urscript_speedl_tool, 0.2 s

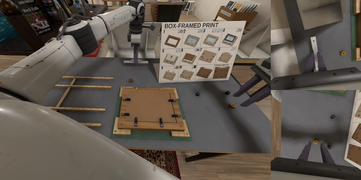R 465 359 248, 0 100 0, 4 0 100, 40. L 3 368 561, 0 100 0, -4 0 -100, 13. Base. Camera 421, 0 77 64, 100 0 0

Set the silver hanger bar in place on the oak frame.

speedl(in_tool([0.000, 0.000, 0.000, 0.00, 0.00, 0.00]), a=5) # right
rq_move(175) # right
speedl(in_tool([0.003, 0.104, -0.106, 0.00, 0.00, 0.00]), a=5) # left
rq_move(241) # left
set_base([0.000, 0.000, 0.00])
